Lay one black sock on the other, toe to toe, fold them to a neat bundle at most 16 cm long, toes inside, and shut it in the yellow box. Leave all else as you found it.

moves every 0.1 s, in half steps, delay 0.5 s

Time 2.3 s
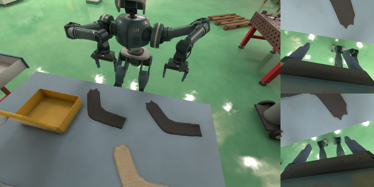C549 R448637420500600500404500527110e390597464 L556636403501600500404501527110e598578464

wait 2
L506500501500498500500
L514500501500496500500
L524502502498492502500
L532504503498488502500e520516520
L541506506500486502500e522520524
L545508510500484504500e524526526
L547514512501484506500e529534527
L547520512501482506500e529540527
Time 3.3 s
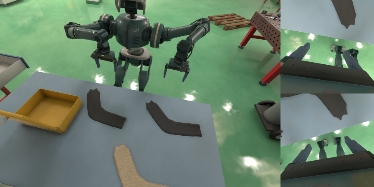C549 R448637420500600500404500527110e390597464 L558636403500600500403500524110e600580466

L543528512503482508500e528550525
L535536513503484508500e526560520
L525542512505486510500e521564512
L513546511505488510500e517568506
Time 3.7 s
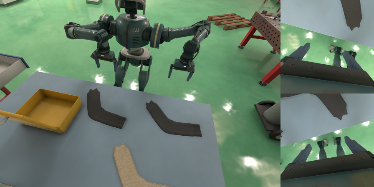C549 R448637420500600500404500527110e390597464 L567638405497600500401497513110e605585471

L501550508507490511500e512574501
L486550503507494511500e507574489
L472550497507498509500e498576478
L455546492507502507500e489572467
